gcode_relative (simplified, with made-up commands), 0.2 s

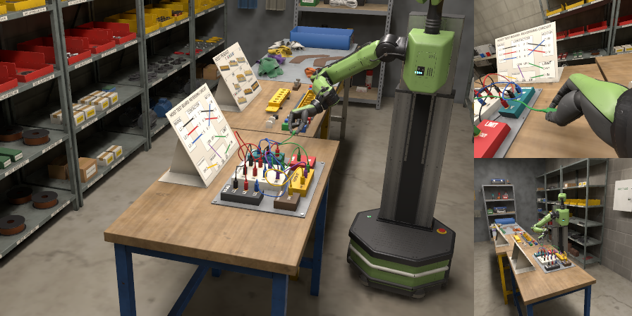R 483 -452 880, 72 2 -69, 9 -99 6, 1, tips 16 36 124, 16 59 125, 6 45 62, -10 43 56. Base. Camera 2542 169 1676, -84 -36 -40, -40 92 1

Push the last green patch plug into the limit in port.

G91 G1 X9.5 Y1.6 Z9.1 A-0.5 B-1.9 C3.1 S0.0
